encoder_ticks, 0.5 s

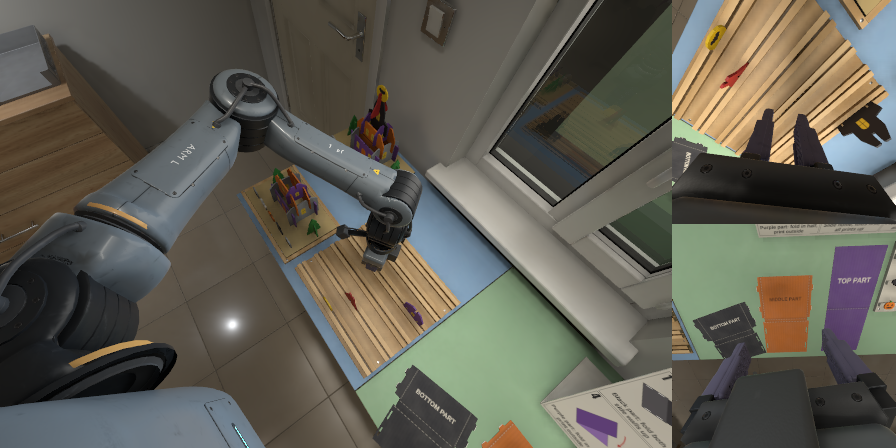R joints -36 129 9 124 -46 8 143, 371 -385 254, 0 0 -100, 0 -100 0, 94. L joints 83 33 -108 99 -69 -9 89, 448 167 138, 0 1 -100, 92 39 0, 28. Torso joints 555. Base. Head 47 63. Camera 203 47 843, 31 34 -89, 74 -68 0
1640,3514,2147,3464,1525,2144,3681,94,2996,2422,814,3180,1258,1945,3061,28,555,0,0,2048,2588,2764

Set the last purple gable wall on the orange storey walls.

1643,3514,2146,3464,1525,2145,3680,94,2972,2207,792,3040,1283,1962,2908,28,554,0,0,2048,2587,2764
